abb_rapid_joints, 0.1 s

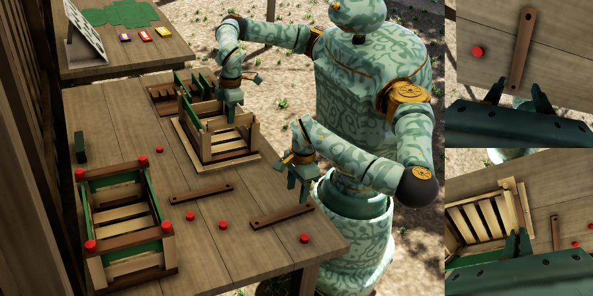R joints 116 20 -92 94 -115 112 37, 512 -55 159, 1 0 -100, 0 100 0, 7. L joints 93 60 -80 129 124 -115 110, 417 240 66, 0 0 -100, 6 -100 0, 54. Torso joints 217. Base. Camera 918 1012 869, -27 -76 -59, -94 34 0
T_ROB_R: MoveAbsJ [116.3,20.4,-91.5,93.7,-115.1,112.2,36.6], vmax, fine, tool0;
T_ROB_R: g_MoveTo 6.8;
T_ROB_L: MoveAbsJ [93.4,59.8,-80.4,129.0,124.2,-114.7,110.3], vmax, fine, tool0;
T_ROB_L: g_MoveTo 54.3;
Set_torso [216.6];
Set_base [0.0,0.0,0.0];

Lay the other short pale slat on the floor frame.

T_ROB_R: MoveAbsJ [113.5,20.7,-92.3,94.7,-116.6,109.7,38.4], vmax, fine, tool0;
T_ROB_R: g_MoveTo 0.0;
Set_base [0.0,0.1,0.0];
